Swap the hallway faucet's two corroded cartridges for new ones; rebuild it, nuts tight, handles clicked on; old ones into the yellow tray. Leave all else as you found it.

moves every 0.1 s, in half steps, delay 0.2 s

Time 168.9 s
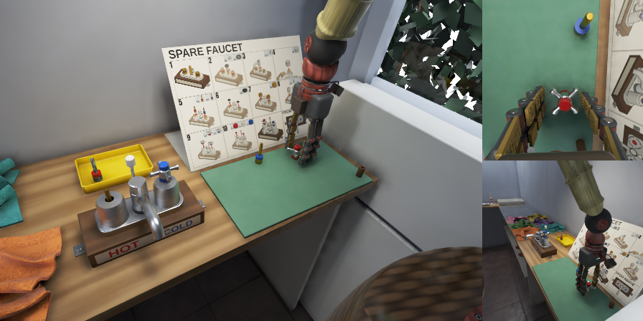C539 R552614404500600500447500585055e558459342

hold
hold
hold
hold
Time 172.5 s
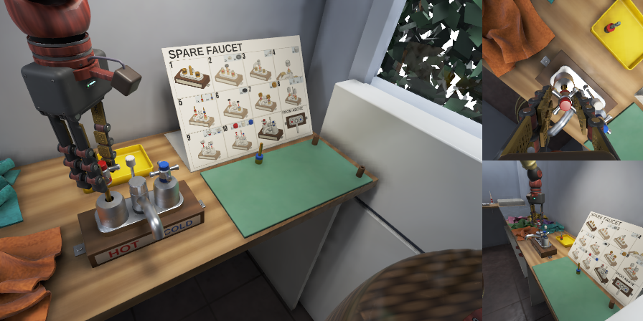C539 R453582333501600500523500597034e511433292

hold
hold
hold
R500500500
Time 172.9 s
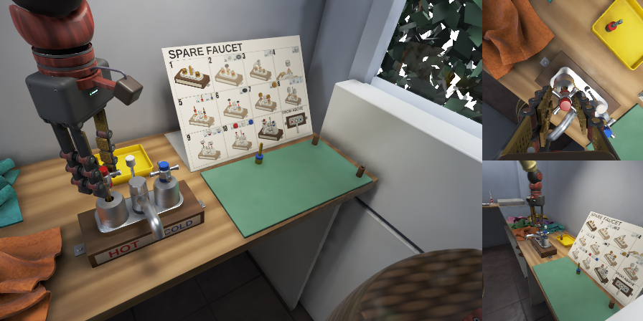C539 R453582333500600500524500597034e511433292

R501502498
R501504498
R503502497502500501500
R503502497
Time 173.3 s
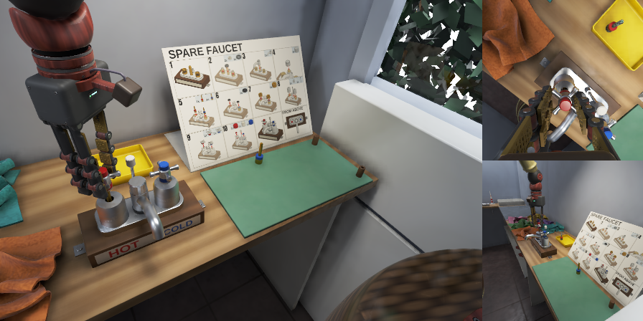C539 R453583333500600500524500597034e510434293

R504502498
R503504500
R503506500
R501506498
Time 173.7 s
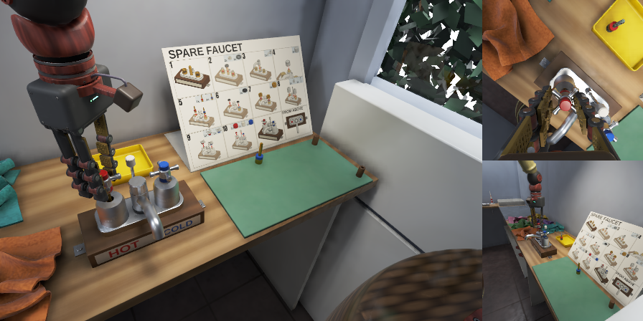C539 R453585333500600500524500597034e509435293

R501506498
R501506498
R503506500
R503506500
